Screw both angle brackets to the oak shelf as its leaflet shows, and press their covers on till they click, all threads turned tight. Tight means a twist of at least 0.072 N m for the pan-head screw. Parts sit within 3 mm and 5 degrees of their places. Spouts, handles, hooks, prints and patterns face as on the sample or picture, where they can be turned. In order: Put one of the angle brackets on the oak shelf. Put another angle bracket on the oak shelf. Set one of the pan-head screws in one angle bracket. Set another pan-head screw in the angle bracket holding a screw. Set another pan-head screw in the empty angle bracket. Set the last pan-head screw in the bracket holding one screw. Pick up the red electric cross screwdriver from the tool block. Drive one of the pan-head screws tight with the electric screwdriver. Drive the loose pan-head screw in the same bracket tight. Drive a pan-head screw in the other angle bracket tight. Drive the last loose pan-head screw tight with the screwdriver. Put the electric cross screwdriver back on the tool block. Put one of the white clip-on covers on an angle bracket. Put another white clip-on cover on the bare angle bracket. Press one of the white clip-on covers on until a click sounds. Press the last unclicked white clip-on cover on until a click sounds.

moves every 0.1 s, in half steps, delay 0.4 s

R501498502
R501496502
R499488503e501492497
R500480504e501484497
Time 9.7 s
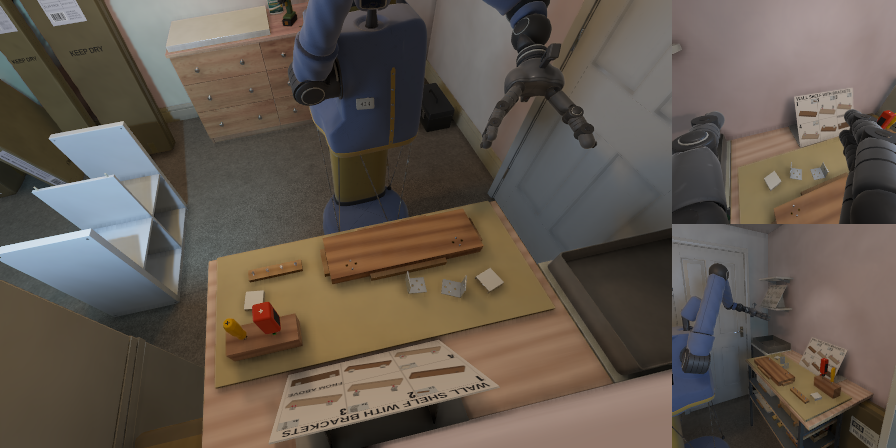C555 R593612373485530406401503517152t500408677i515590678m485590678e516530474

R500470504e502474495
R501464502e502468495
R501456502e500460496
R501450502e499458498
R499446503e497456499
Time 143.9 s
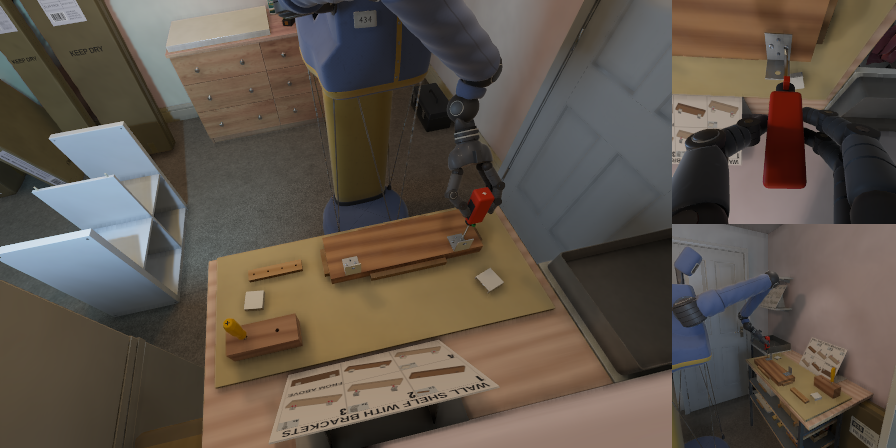C555 R583676377515570430598498519035t500472675i515529677m485530677e513536389

R501514502
hold
hold
hold
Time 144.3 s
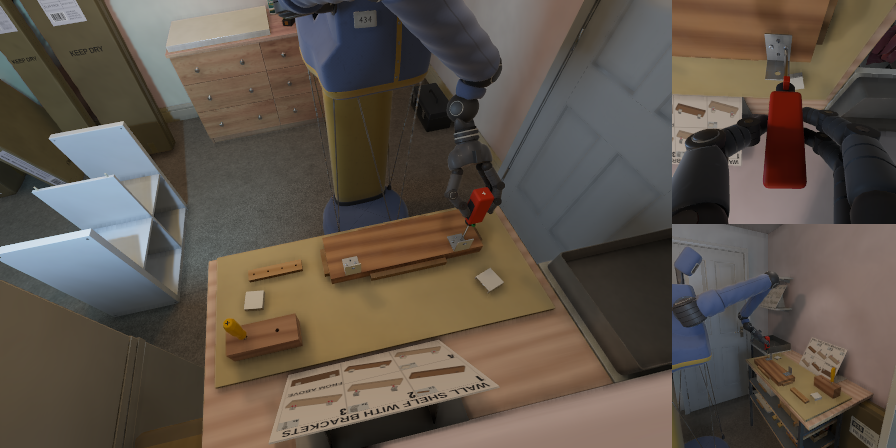C555 R583676377515570430598498519035t500472675i515529677m485530677e513536389

R500514504
hold
R500514504502502499500
hold
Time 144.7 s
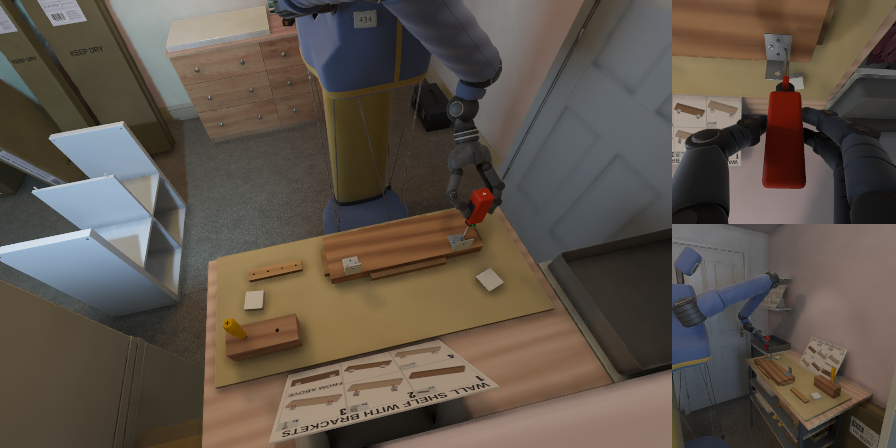C555 R583676377516570431598498520035t500471675i515529677m485530677e513536389

hold
hold
R501510504
R501506504503500501500
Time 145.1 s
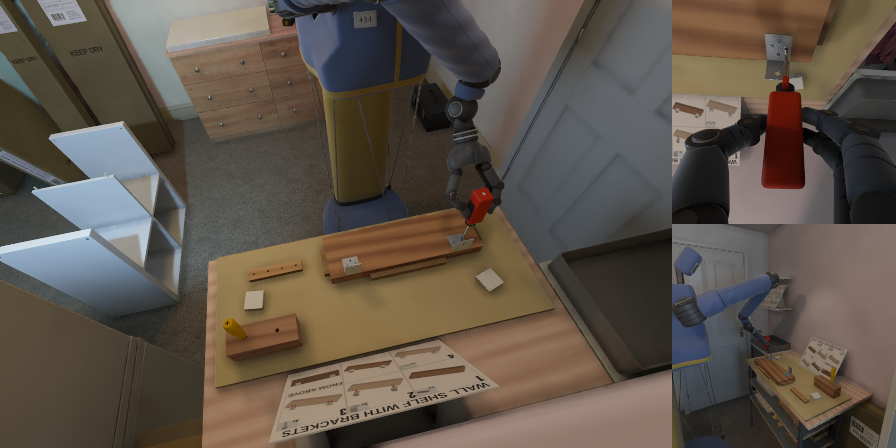C555 R583676377516570431598498521035t500471675i515529677m485529677e513536389

R501502502501496502500
R501498502500494500500
R501494504
R501492504500498500500
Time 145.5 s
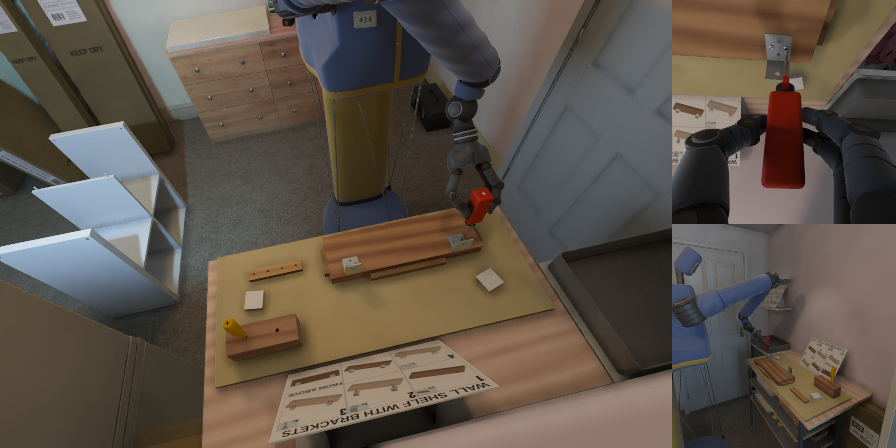C555 R582676377516570431598498521035t500471675i515529677m485529677e512536388

R501490504500498500500
R501488504
hold
hold
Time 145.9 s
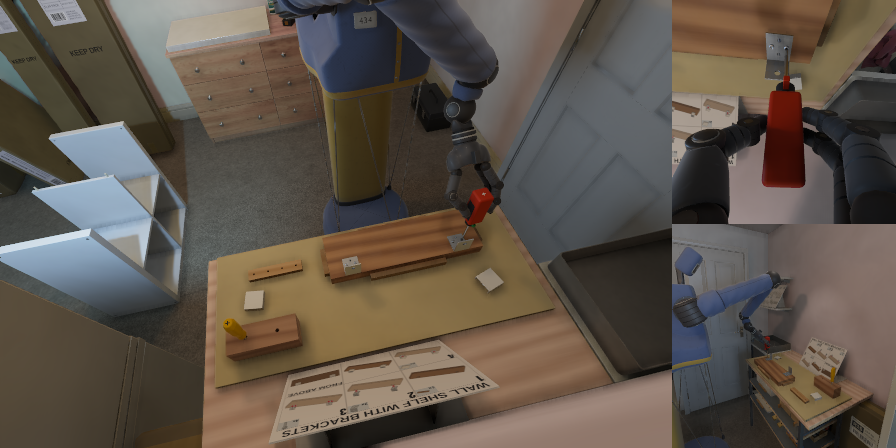C555 R582676376519571432597498524035t500471675i515529677m485529677e510536388

hold
hold
hold
R500490504
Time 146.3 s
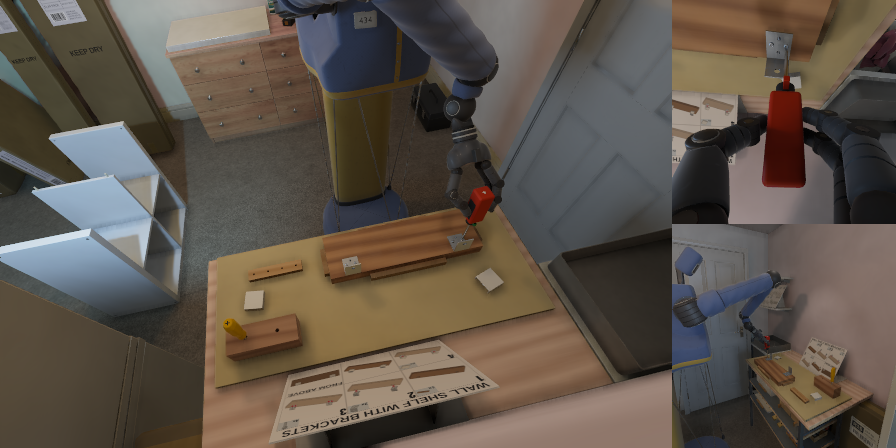C555 R582675377519571432597498525035t500471675i515529677m485529677e509535388

R494482502e489490494
R481472495e469480491
R464466484e444476489
R441466476e413478486
R424464465e391476484
R411468459e376480484
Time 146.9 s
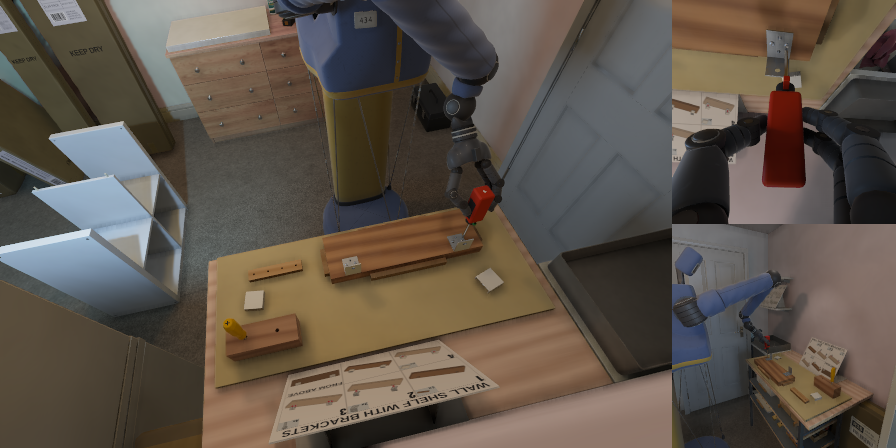C555 R582674376519571432597498525035t500471675i515529677m485529677e508533388

R408474456500502500500e368488485
R408478456e363496489
R409480458e359500495
R408482456e353504501
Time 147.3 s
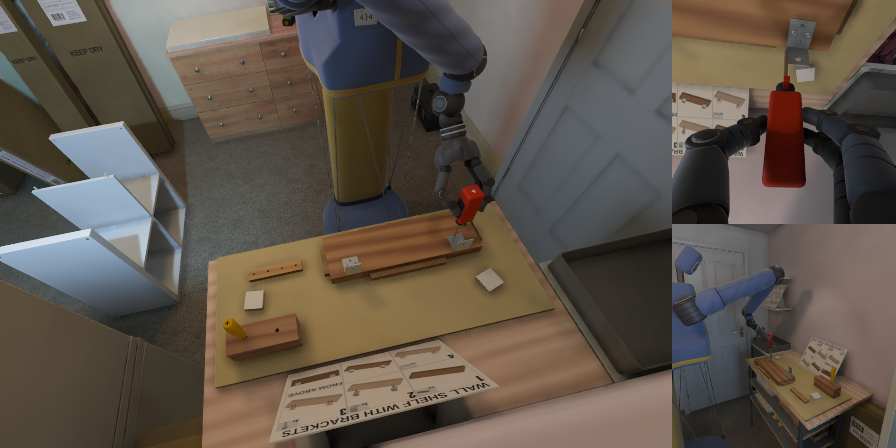C555 R570667371519570432597498525035t500471675i515529677m485529677e493527385

R406484457500502500500e348510507
R406484457e347516514
R406484457e345518521
R408486456e346524529
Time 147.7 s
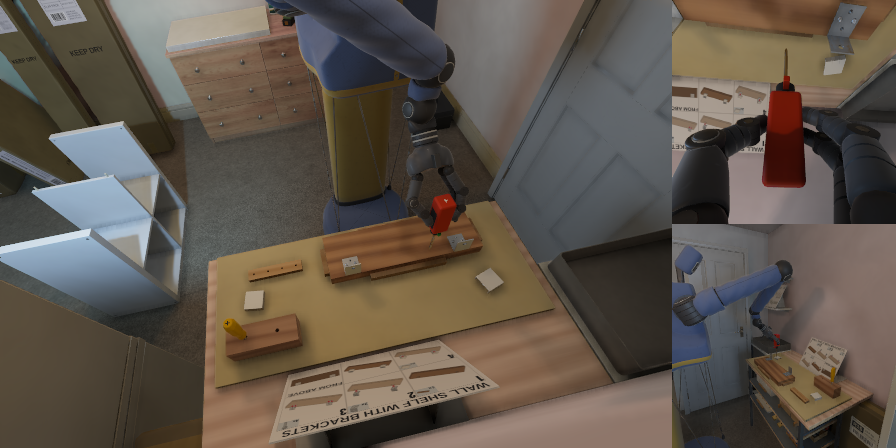C555 R550663361519571432597498524035t500471675i515529677m485529677e465525383

R408488456e349530537
R407488454500502500500e354532544
R407488454e359534550
R406490457e365538554
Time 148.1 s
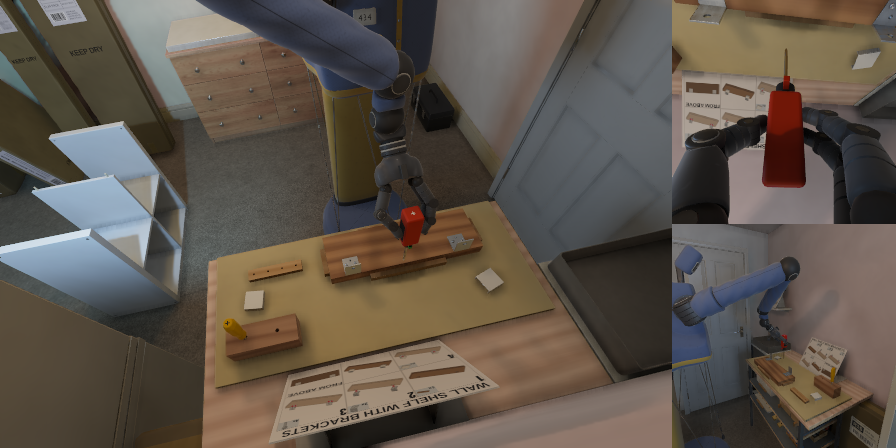C555 R527660350518571432597498523035t500471675i515529677m485529677e427527388

R406490457e370544559
R406490457e381542563
R405494455497502499500e393544563
R408494456e400542564
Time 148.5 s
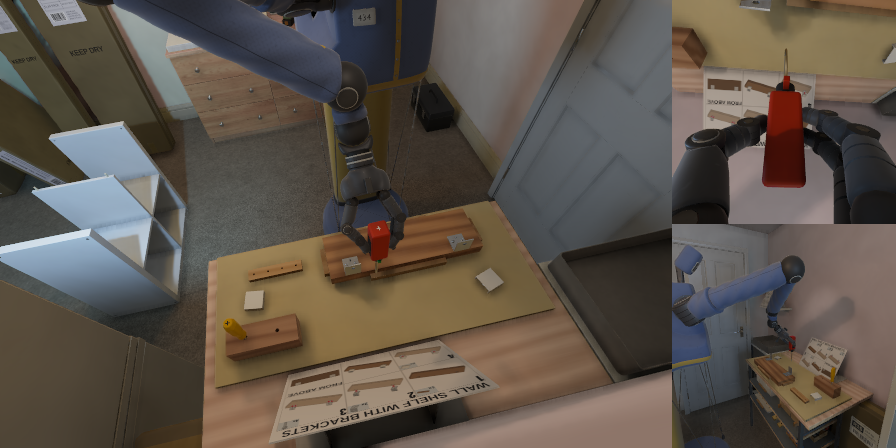C555 R507659339517571432598498522035t500471675i515529677m485529677e399533398

R407494454e410546562
R410494455e411560564
R411496457e407588566
R409500458e413608564
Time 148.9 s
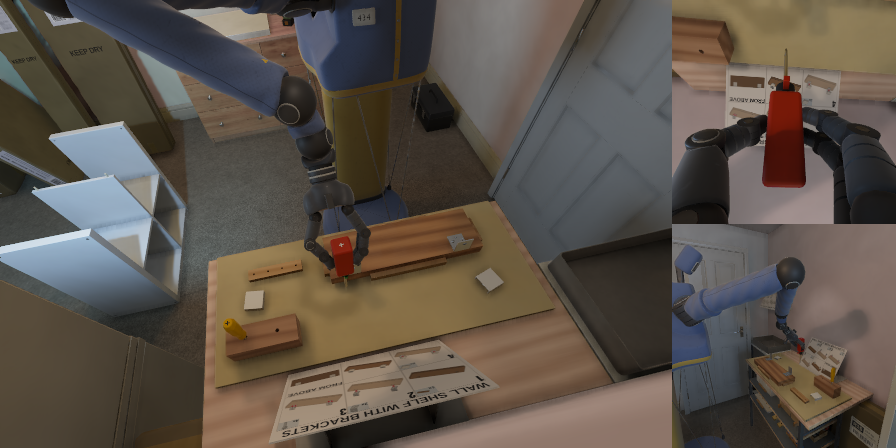C555 R489658331517571431598498522035t500471675i515529677m485529677e381539408

R409502458498502501500e425604561
R414504460e443586552
R424506463
R442510473
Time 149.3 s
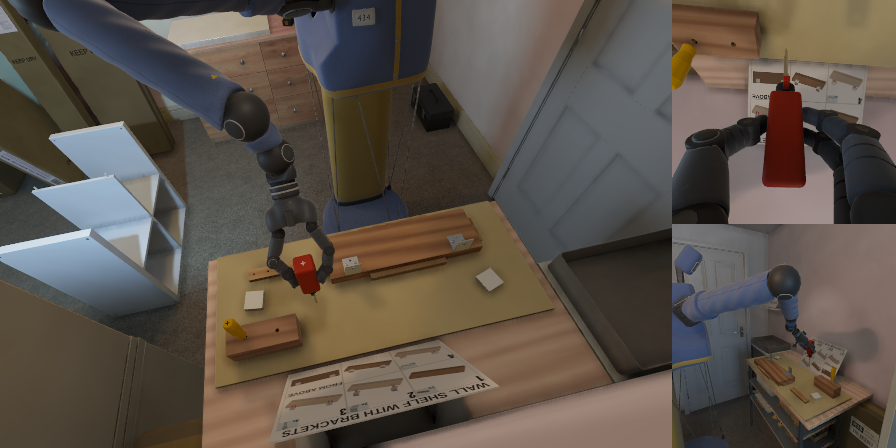C555 R467658320517571431598498521035t500471675i515529677m485529677e358556424

R461512483
R479512491500502500500
R490510497
R498504501
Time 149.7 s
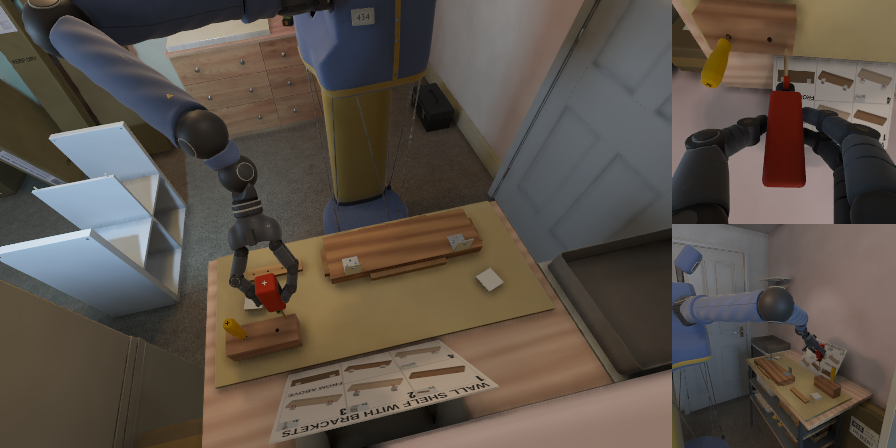C555 R450661312516571431598498521035t500471675i515529677m485529677e350567432

hold
hold
hold
hold
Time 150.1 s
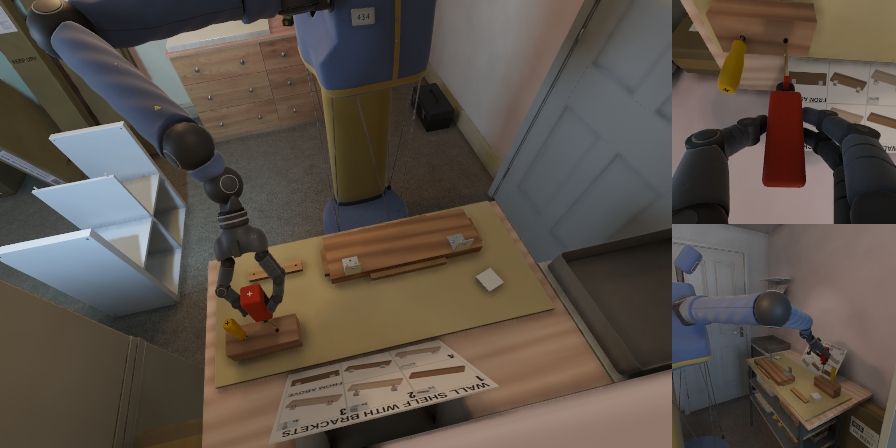C555 R444664308516571431598498520035t500471675i515529677m485529677e348570434

R503494503
hold
hold
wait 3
R503494503
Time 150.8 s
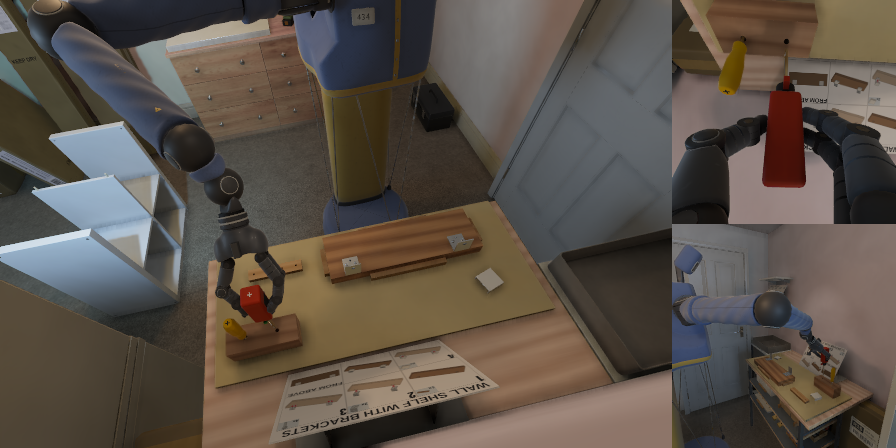C555 R444664308516571431598498520035t500471675i515529677m485529677e348570434

hold
hold
R501494504
hold
hold
Rt500527490i500477492
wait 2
R501498504
R501500504
R501506502e498516501
R503512501e499522498
R503518503e500520496
R503514503500500500500
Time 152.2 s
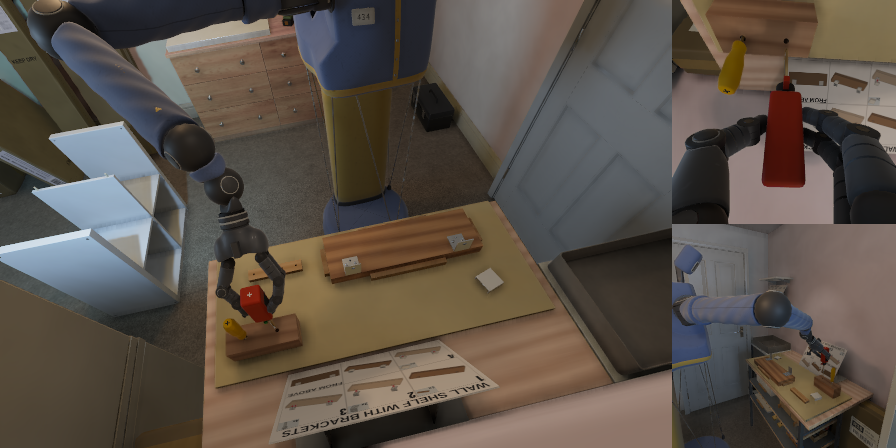C555 R444665309516571431598498520036t500471676i515529677m485529677e348570434

R501514504
R501510504
R501506504
R501502504
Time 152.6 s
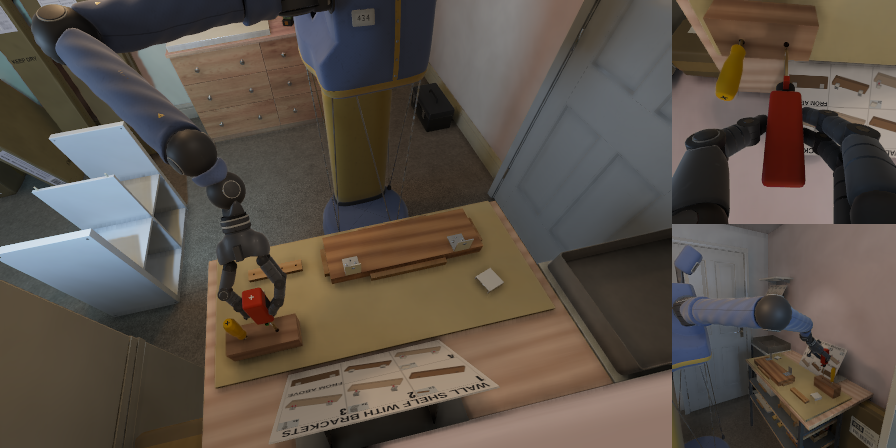C555 R444668308516571431598498520036t500471676i515529677m485529677e348573433

hold
hold
hold
R501500504
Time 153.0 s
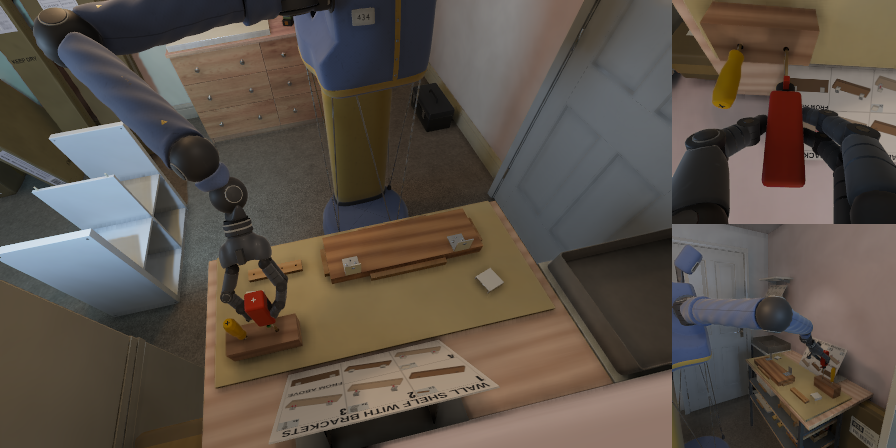C555 R444671308516571431598498520036t500471676i515529677m485529677e349574433

R501508504
R501520504
R503530503
R503538503
R501538504
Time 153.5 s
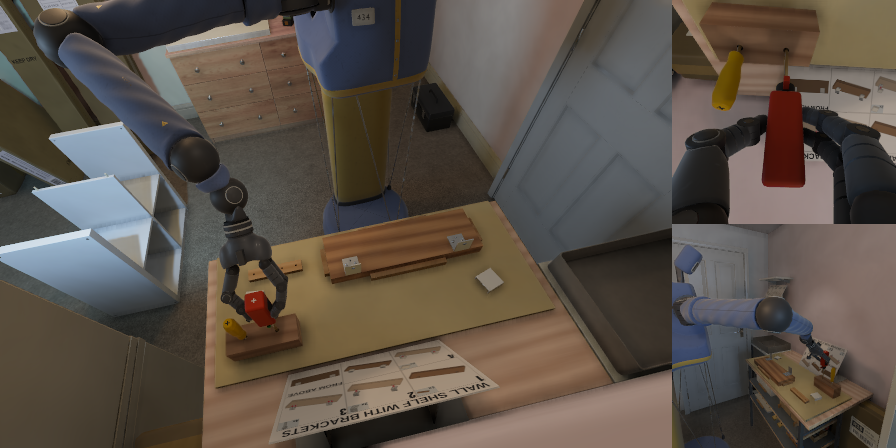C555 R444672308516571431598498520036t500471676i515529677m485529677e349574433

R501530504
R501522504
R501512504
R501506504e503498497
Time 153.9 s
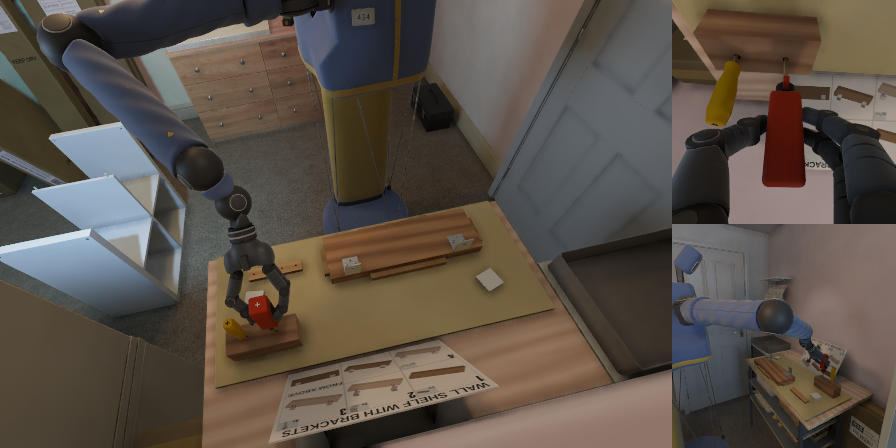C555 R444679308515571431598498520036t500471676i515529677m485529677e349576431

hold
hold
hold
R501496504t500514496i500488497m500489497
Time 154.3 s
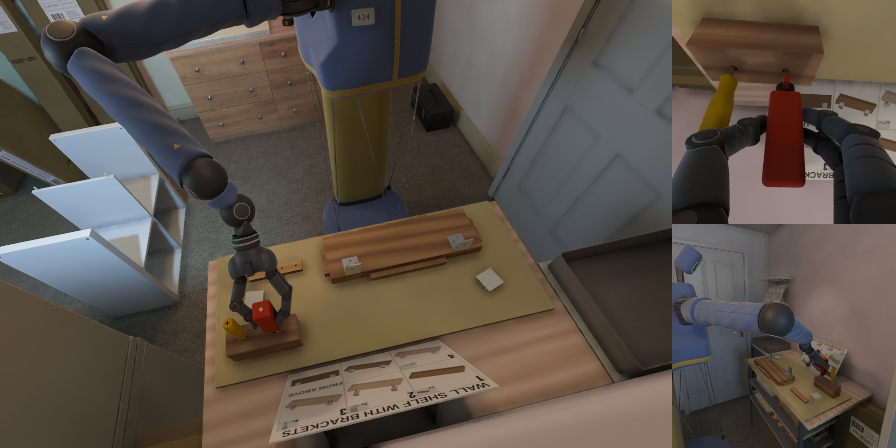C555 R444685308515571431598498520036t500471676i515529677m485529677e350579430

Rt500500499i500499500m500499500
Rt500499500i500501500m500501500
Rt500498500i500503500m500503500
Rt500498500i500504500m500504500
Rt500494500i500506500m500506500
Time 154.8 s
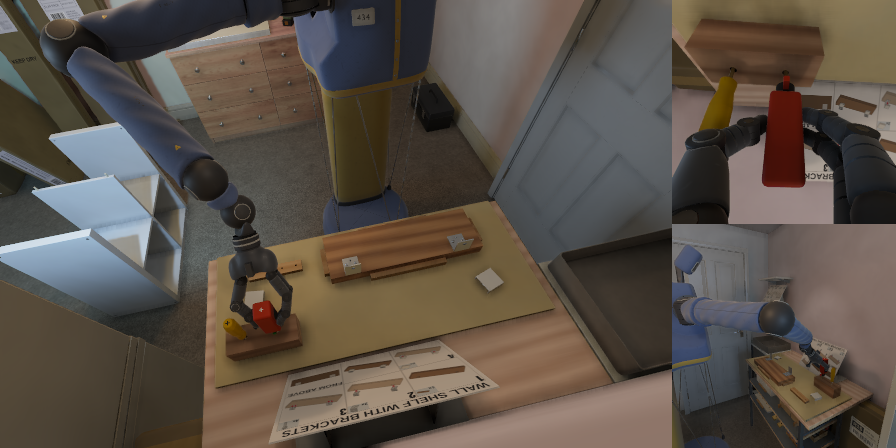C555 R444686308515571431598498520036t500470676i515529677m485530677e350578430

Rt500494500
hold
Ri500502500
hold
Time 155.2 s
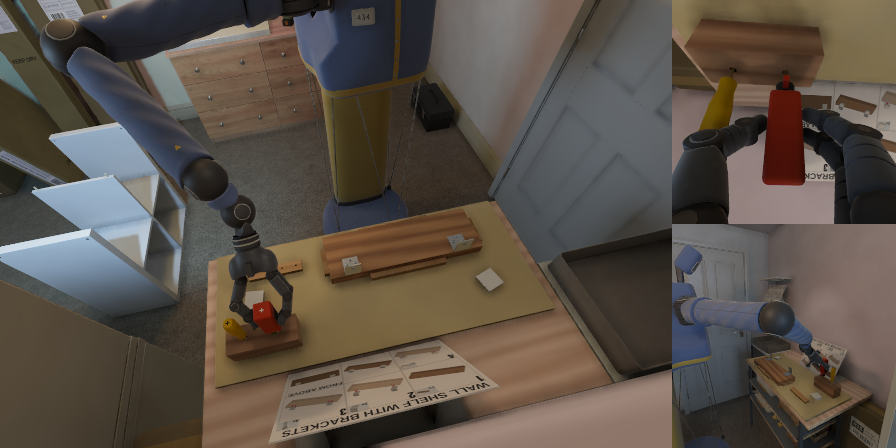C555 R444685308515571431598498520043t500467676i515533678m485533678e350578430

Rt500499500
hold
hold
hold
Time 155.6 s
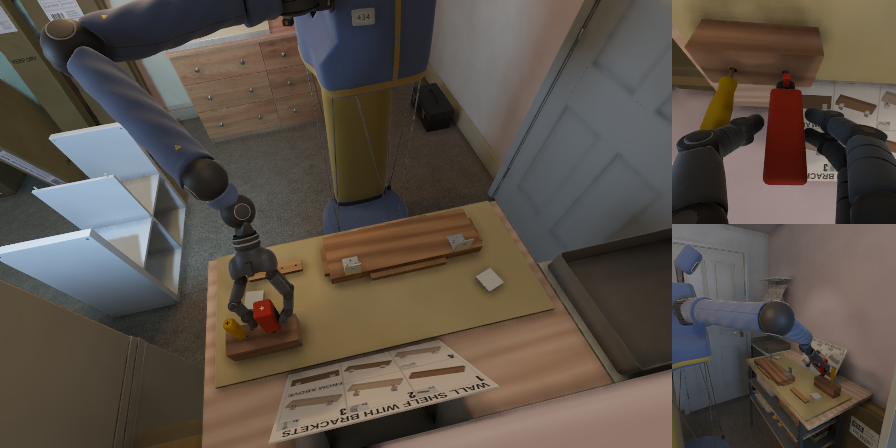C555 R444685308515571431598498520053t500461676i515537678m485537678e350578430

hold
hold
R501498502
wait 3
R501492508
R498488516
R496480529
R494474541
R491468549503500501500
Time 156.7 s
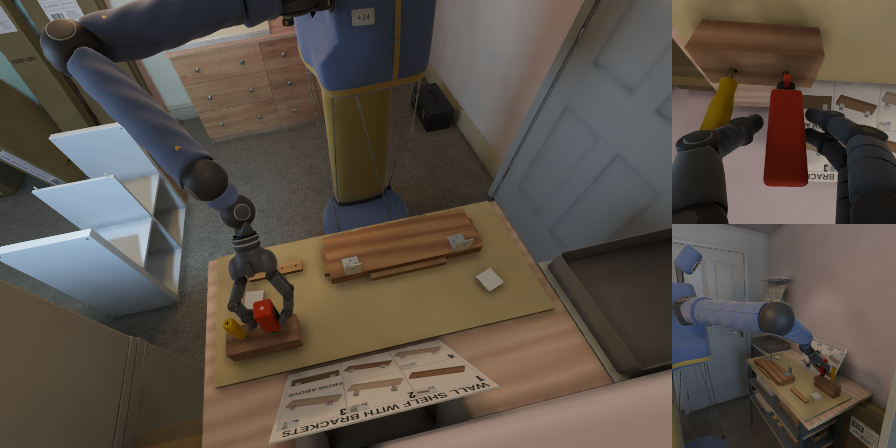C555 R444686308515571431598498520053t500461676i515537678m485537678e350578430

R489468554504500500500t500495500i500505500m500505500
R485476555511500500500t500494500i500506500m500506500
R477488552518502502500
R472506543527504504500e501482502
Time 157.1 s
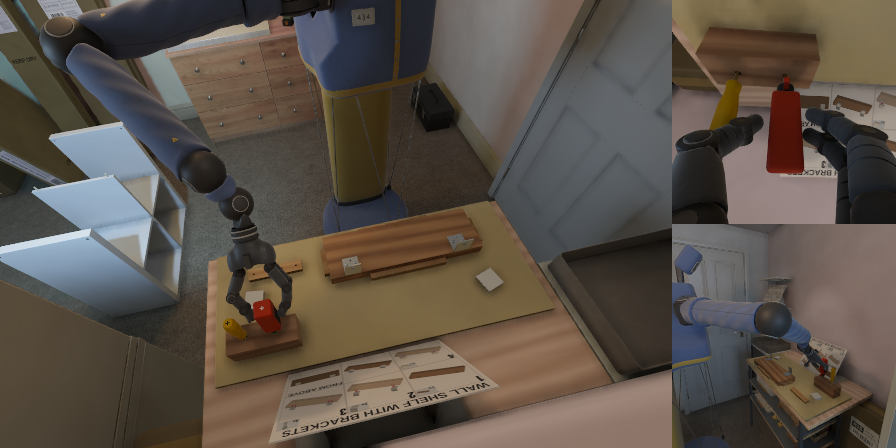C555 R443682315515571431598498520053t500461676i515537678m485537678e346578437

R467522536534506504500
R465532526536506505500
R463542521539506506500
R465546514539506506500
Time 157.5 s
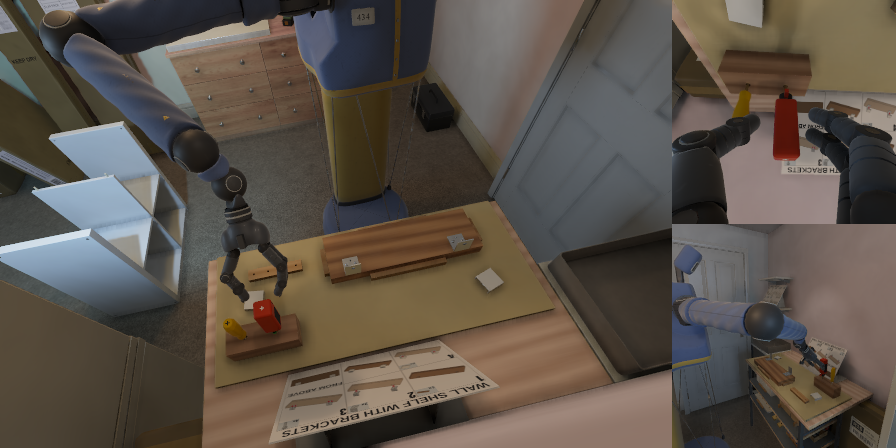C555 R439679326515577438598497519064t500456676i515542678m485542678e343577442

R466550511540506508500
R469552510538506509500
R473552508535508508500
R478552504533508509500
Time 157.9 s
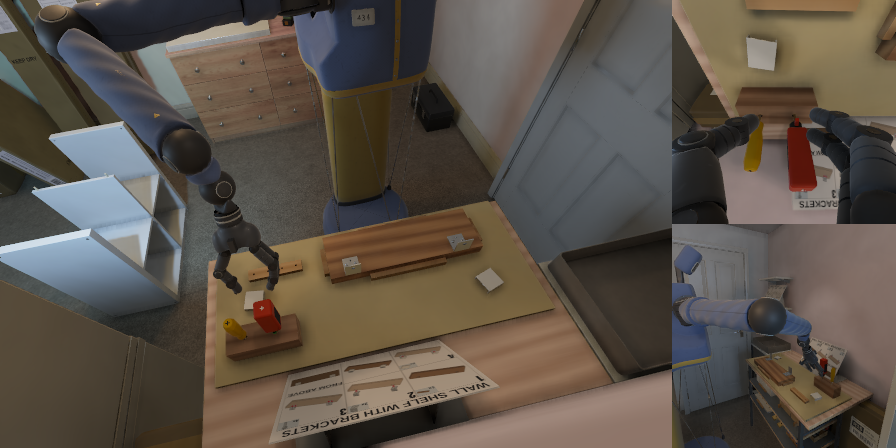C555 R431687331510590459599495514065t500456676i515543678m485543678e347574435

R482548505531506507500e552516435
R489540504526504505500e544522447
R491532505517504504500
R497520503510502505500
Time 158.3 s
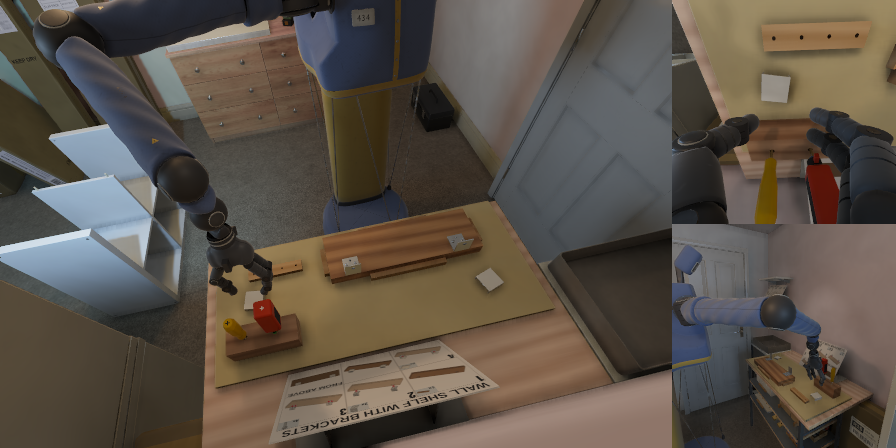C555 R424699333504598483600497508065t500455676i515543678m485543678e356573423

R501512502
R503504501
R501502502
R501498502500500500500
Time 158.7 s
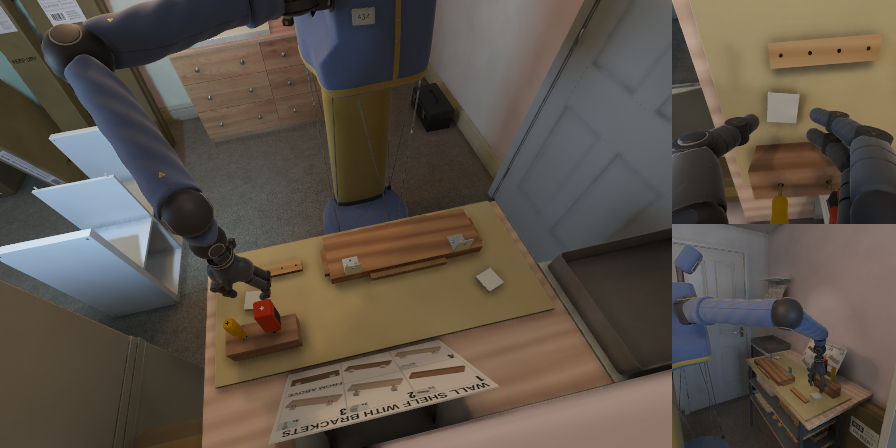C555 R421707334501600498600499505065t500455676i515543678m485543678e361576416

hold
hold
R501496504
hold
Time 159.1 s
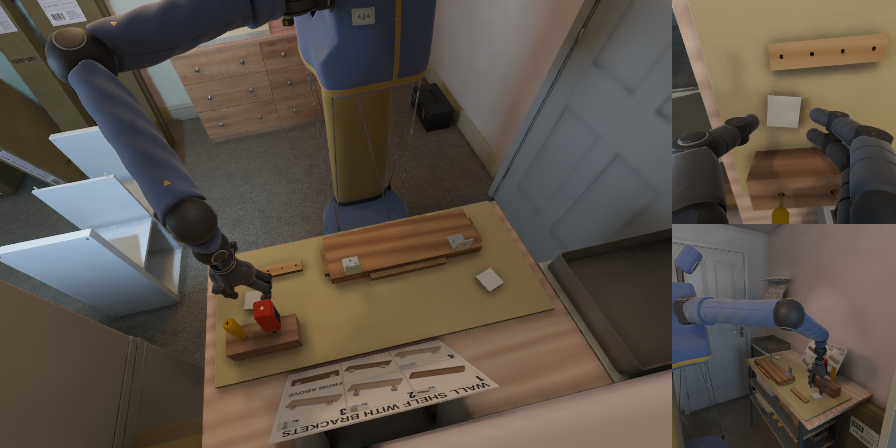C555 R421709334500600500600500505065t500455676i515543678m485543678e363576414

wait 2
R501502502t500501500i500499500
R501506504
R501514504
R503520503
R503526503t500503500i500497500m500497500
